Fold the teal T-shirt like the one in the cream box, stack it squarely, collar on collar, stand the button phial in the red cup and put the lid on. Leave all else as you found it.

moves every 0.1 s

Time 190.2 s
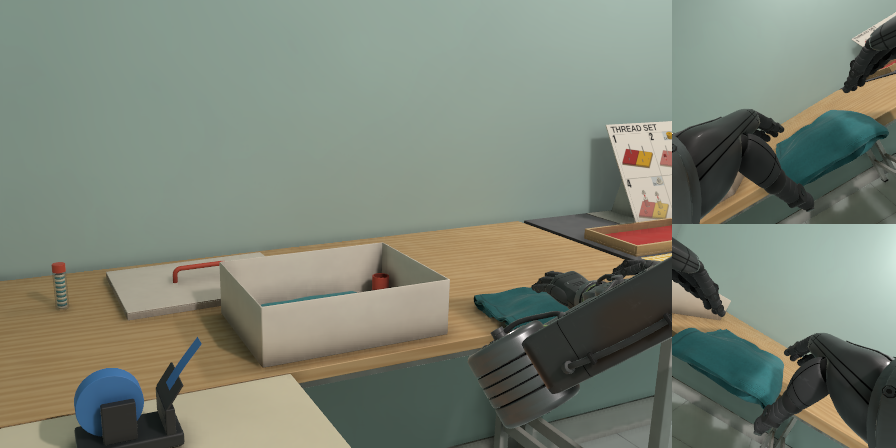C514 R628607543452576544468439572081t512489603i518589604m504590605r489590602l476588586e732577514 L597607529500576565532561428081t512511603i517412605m504410606r489410602l477412586e553586428

R499513491515500507500 L504514494515500506500e510516487
R499513493516500507500 L503514494516500507500e511516489
R499513495516500507500 L503514496516500507500e511515491
R499513496516500507500 L502514497516500507500
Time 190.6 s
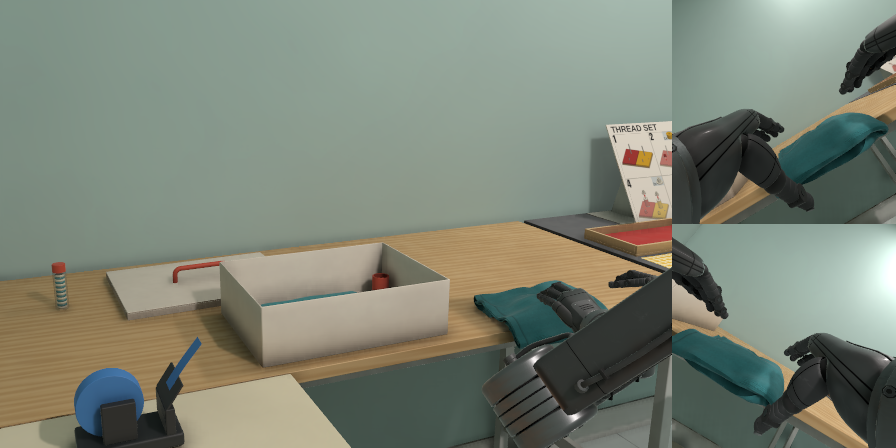C514 R628612541447563557474424559081t512489603i518589604m504590605r489590602l476588586e731584509 L598612528494563578526576440081t512511603i517412605m504410606r489410602l477412586e556592424

R499512497515500507500 L501514498515500506500
R499512497514500506500 L501514498514500506500
R499511499513500506500 L501513499514500506500
R499510499513500505500 L501511500513500506500
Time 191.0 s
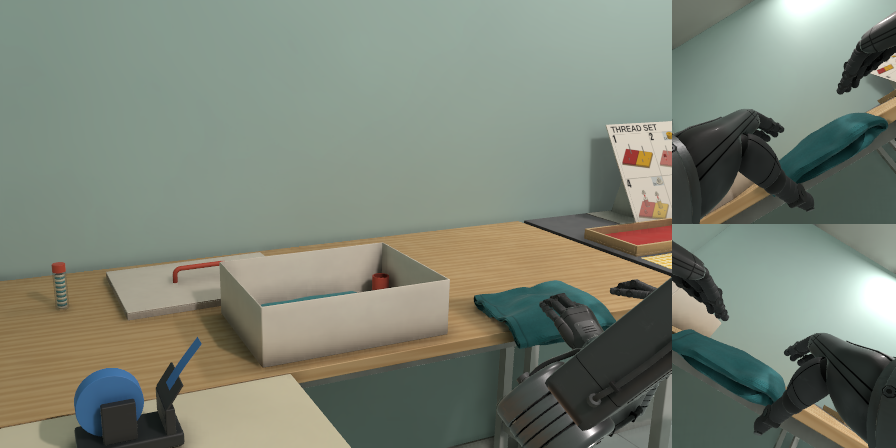C514 R627615541443548566480413546081t512489603i518589604m504590605r489590602l476588586e729589506 L598616528490548587520587454081t512511603i517412605m504410606r489410602l477412586e560596422

R500509500512500505500e489508497 L500510500512500505500
R499508500511500505500 L500509500511500505500
R499506501510500504500 L499508501510500504500
R499505500508500503500e492508494 L500507501508500504500
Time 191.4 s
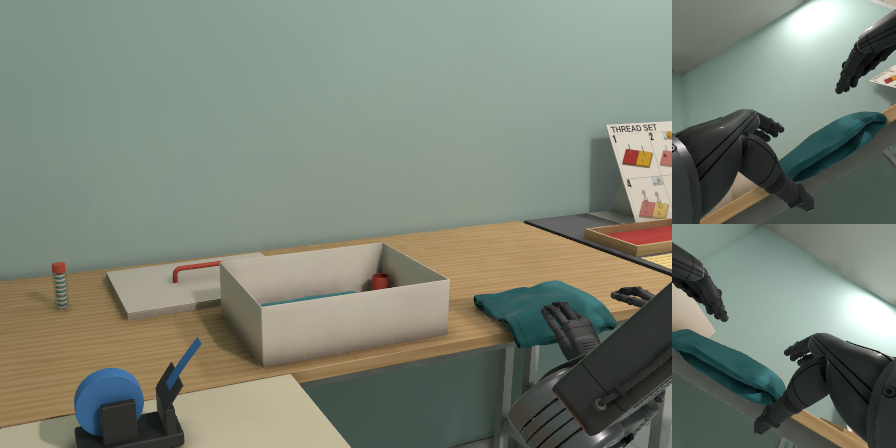C514 R626618542440536572485407534081t512489603i518589604m504590605r489590602l476588586e725592505 L598619529488536592515593466081t512511603i517412605m504410606r489410602l477412586e563599424

R500503500505500502500 L500504501505500502500
hold
hold
hold
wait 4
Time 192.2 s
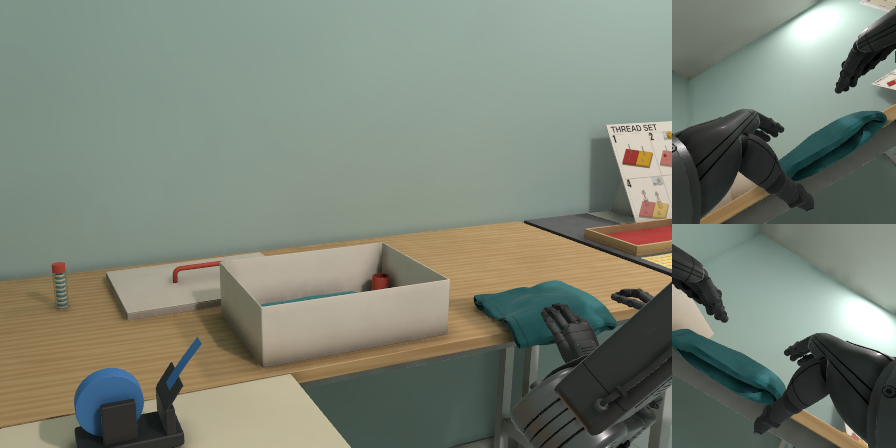C514 R626618542440533573486406531081t512489603i518589604m504590605r489590602l476588586e724593503 L597620529487533593514594468081t512511603i517412605m504410606r489410602l477412586e565599425

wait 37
R497502502 L498500502
R494504506 L495500507
R491504514 L492499515
R489502522 L489499522
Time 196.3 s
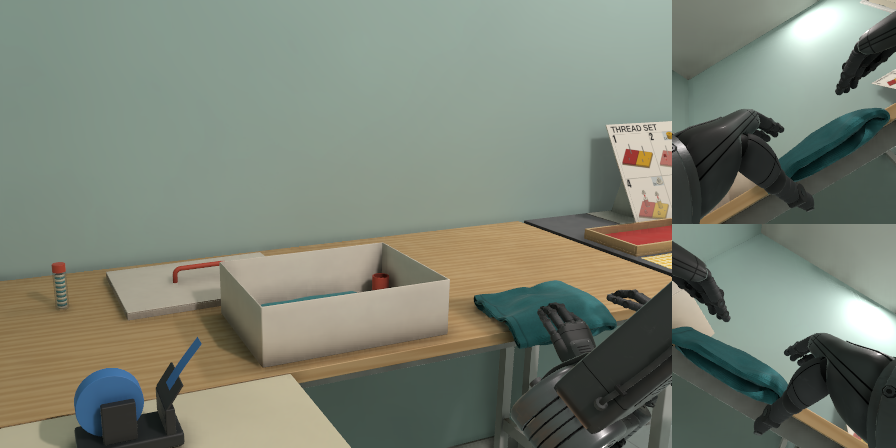C514 R625619544440533573486406531081t512489603i518589604m504590605r489590602l476588586e722594504 L596620532487533593514594469081t512511603i517412605m504410606r489410602l477412586e565599426

R488500528 L487499527
R487499531 L486499530
R488499528 L488498527
R490498523 L490498523
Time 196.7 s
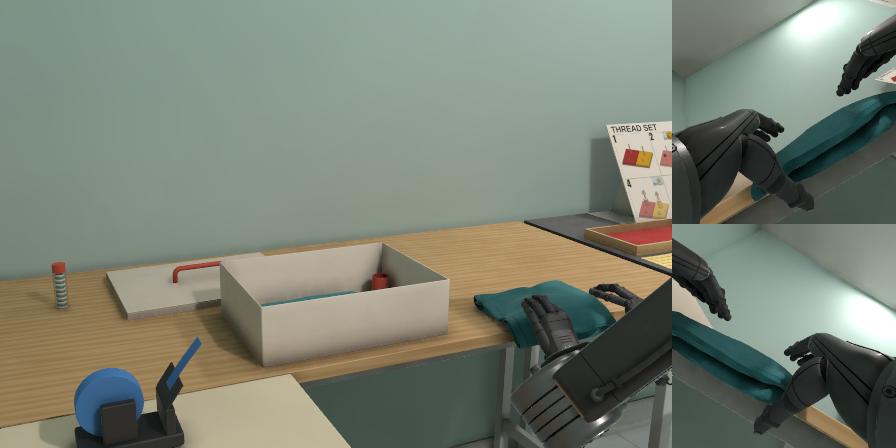C514 R620620554440533573486406531081t512489603i518589604m504590605r489590602l476588586e716593506 L591620542487533593514594469081t512511603i517412605m504410606r489410602l477412586e566598433

R493496516 L493497516
R496495510t500502501i500498501m500497500r500498500l500498501 L495496510t500497501i500501500m500503499r500502500l500502501
R498494505t500504501m500499500 L498494505
R500494501t500501501m500498500 L500494501t500496502i500502501m500502500r500502500
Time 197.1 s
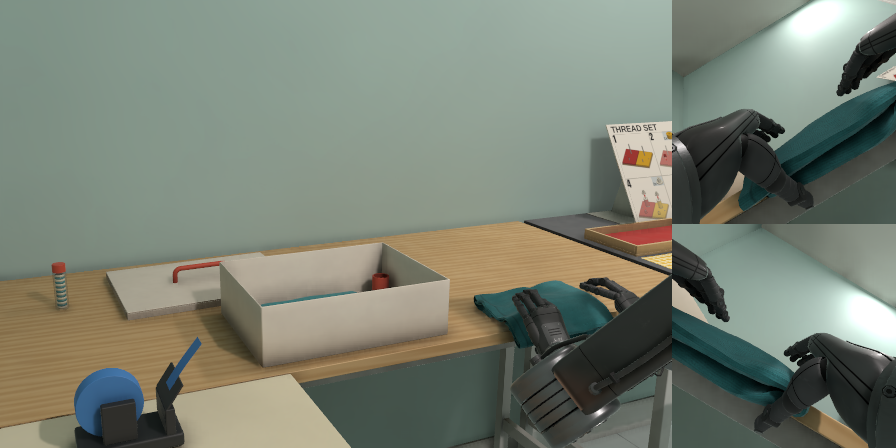C514 R618619559440533573486406531081t513492604i518588605m504588605r489588602l477586587e714592507 L589619546487533593514594468081t512509604i517416606m504413605r489412602l477414587e567597436

R501494499t500504501i500498500r500495500l500497502 L501493499t500494501i500498499r500506500l500504502
R501493498t500509502i500496501m500498500r500494500l500496502 L501493497i500499499m500504500r500502500l499500500
R502493497t500504500i500496500m500496500r500497500l500499501 L501492496t500498500i500501500m499500500r500504500l500501501
R502493496t500502500i500495500m500495500r500497500l500498501 L502493496t500497501m500501500r500504500l500503501
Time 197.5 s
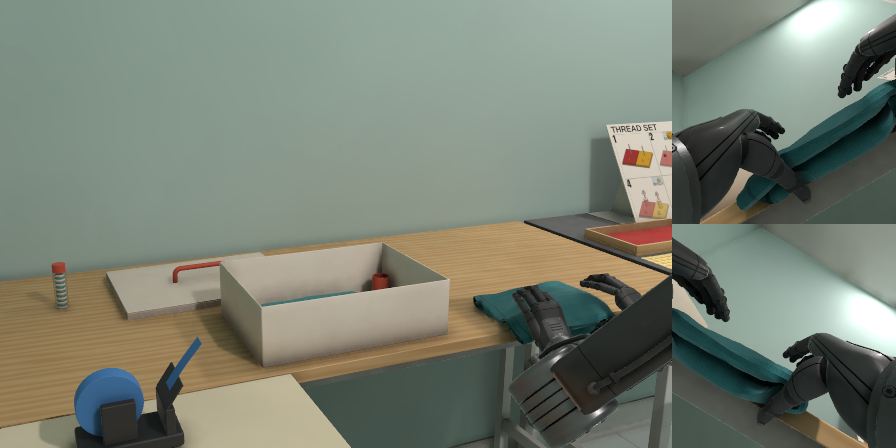C514 R618617559440533573486406531075t513497605i518583606m504586605r489583602l476583588e715592507 L590617546487533593514594468076t513504604i517416605m503415605r489416602l476415587e566597435

R502493494m500495500 L502493495t500503500i500503500m500502500r500502500l500498499
R502493494t500502500i500496500m500495500r500496500 L502494495t500497500i500504500m500505500r500505500l500501501
R502494494t500505500i500497500m500495500r500496500l500498501 L502494494t500499500i500504500m500505500l500504502e496497499
R502494495t500499500i500497500m500499500r500494500l500494502 L503494495t500495499i500504500m500505500r500505500l501508504
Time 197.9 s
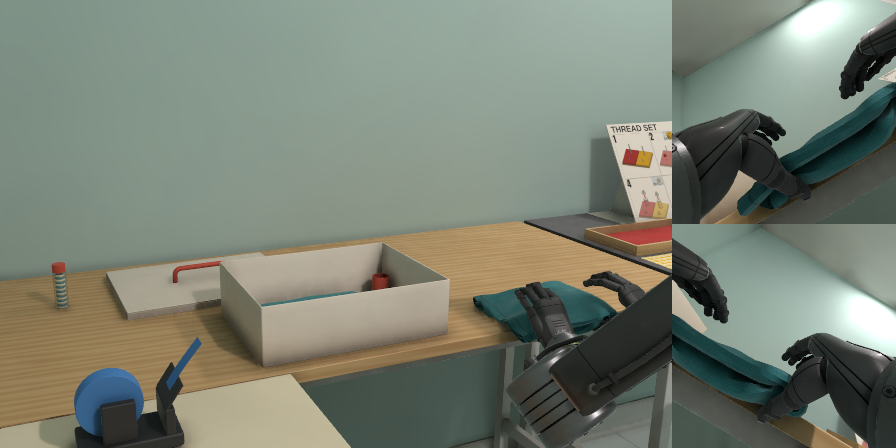C514 R619614557440533573486406531066t513500606i517578605m504579605r489579602l476582589e717591507 L590615544487533593514594468070t513502605i517420606m503419605r489422602l476418589e565596434

R502494497t500504501i500494500m500497500r500494500l501492503 L502494496t500498499i500504500m500505500r500503500l500502501
R502495498t500501499i500497500m500496500r500498500l500499500 L501495497t500497500i500504500m500505500l500503501
Rt500501499i500499500l501500500 L500496498t500499500i501500500m500501500r500502500l500503501
Rl500501500 Lt500493500i500502500m500501500r500504500l500505501
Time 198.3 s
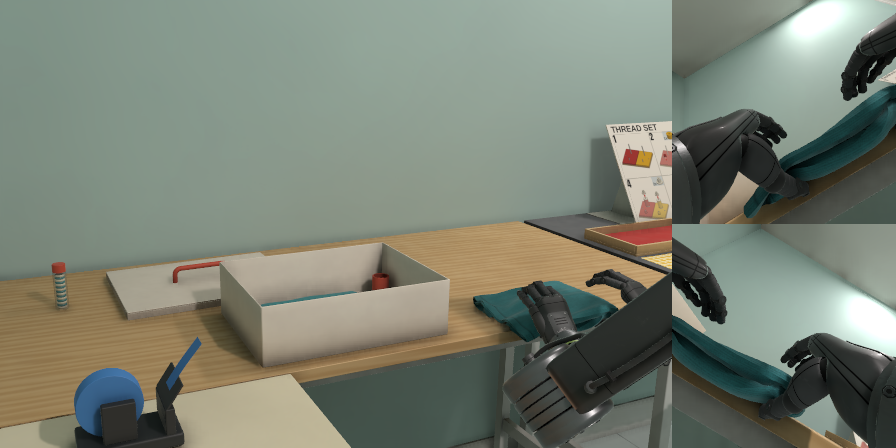C514 R619613556440533573486406531061t513501605i517574605m504575605r489574602l477577591e718591507 L591613543487533593514594468062t513499605i517424606m503424605r489425602l477423591e564596433

Rt500501499 Lt500499500i500501500m500501500r500501500l500501500
R500499499t500503500i500498500m500497500r500498500l500497501 Lt500498500r500502500l500502500
R500498499t500504500 Lt500493500i500504500m500504500r500504500l500504500
Rt500502500i500499500m500499500r500497500l500496500 Lt500499500i500499500m500501500r500501500l500501500
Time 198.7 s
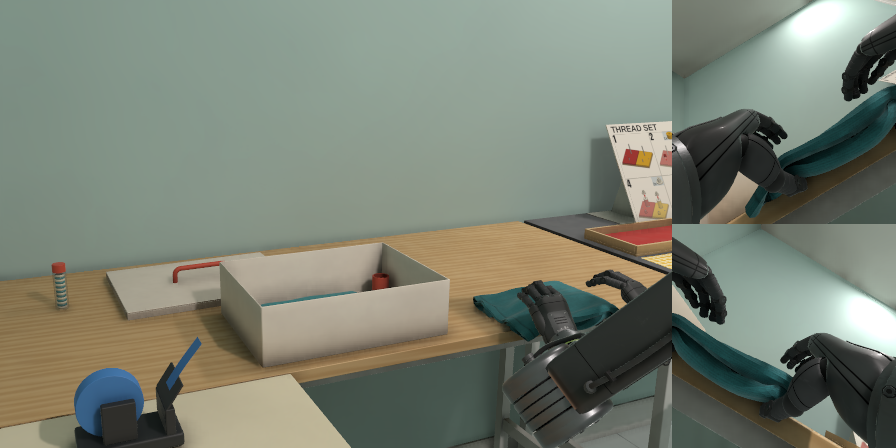C514 R619613556440533573486406531057t513504605i517573605m504572605r489573602l477574592e718591508 L591613543487533593514594468053t513493605i517427606m503427605r489429602l477428591e564596433

Rt500507500i500497500m500499500r500494500l500495500 Lt500494500i500503500m500502500r500503500l500502500
Rt499501500i500499500r500500499l500501500 Lt500501500i500501500r500498500l500498500
Rt500503500i500498500m500498500r500498500l500499500
Rt499500500i500501500m499500500r500503500l500502500
Rm500501500
Rm500501500
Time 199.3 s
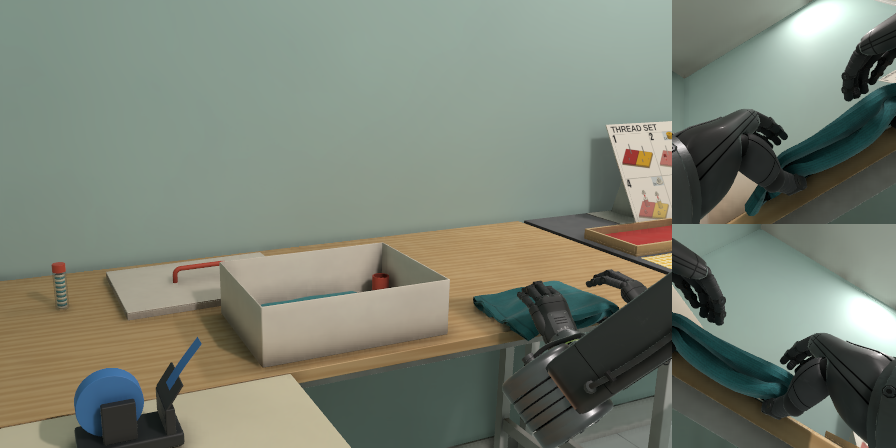C514 R619613556440533573486406531053t512507605i517572605m503572605r489572602l477574592e718591508 L591613543487533593514594468053t513493605i517428606m503428605r489427602l477426591e564596433

Rl500501500
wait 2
R500500499500500501500t500501500i500499500r500496500l500495500 L501499500501500500500t500499500r500504500l500504500
Rt501505500i500497500m500498500r500494500l500494500 Lt500495500i500502500m500502500r500505500l500505500
R500501499t500501500i500498500r500498500l500501499 L501500500t500499500i500501500r500502500l500502500
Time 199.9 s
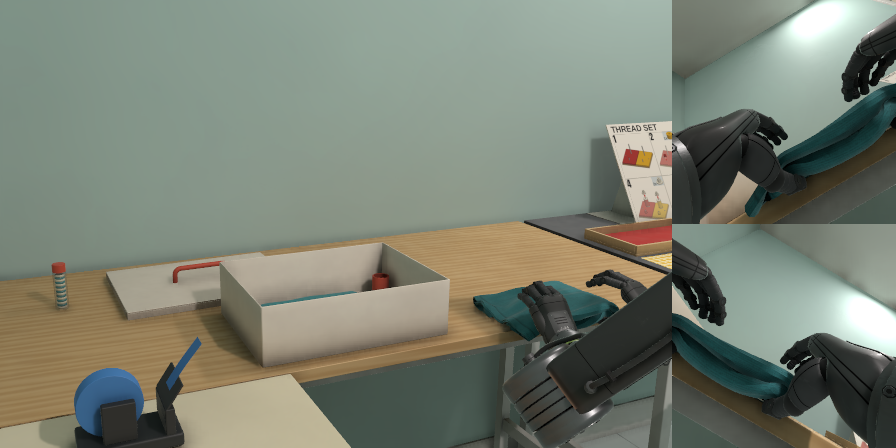C514 R619613556440533573487406531051t513508605i517571605m504572605r489569602l477570592e718591507 L591613543487533594514594469051t513492605i517428606m503428605r489431602l477430592e564596433

Rt500504500i500495500m500495500r500496500l500498499 L500501500t500496500i500504500m500505500r500504500l500503500
R500501499t500504500i500495500m500495500l500497500 Lt500496500i500504500m500505500
R500501499i500495500m500495500r500495500l500495500 L500501500i500504500m500505500r500505500l500505500
R501502500t500504500i500495500m500495500l500496500 L500501499t500496500i500505500m500505500r500504500
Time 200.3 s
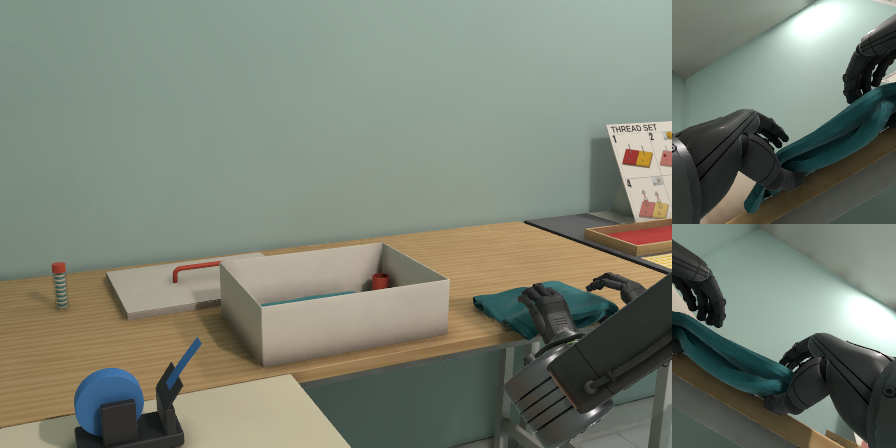C514 R619613556439533573487406531041t513512605i517565605m504566605r489565602l477567592e717591507 L591613544487533594514594469042t513488605i517433606m504434605r489435602l477434592e565596434

Rt500504500i500495500m500495500r500495500l500495500e498499503 L500501499t500496500i500505500m500505500r500505500l500505500
R501501500t500504500i500496500m500495500l500496500 L500502499t500496500i500506500m500505500l500503500
R500501499t500505500i500495500m500495500r500495500l500495500 Lt500495500i500506500m500505500r500505500l500504500
Rt500505500m500496500 L501501499t500495500i500505500m500504500l500503500
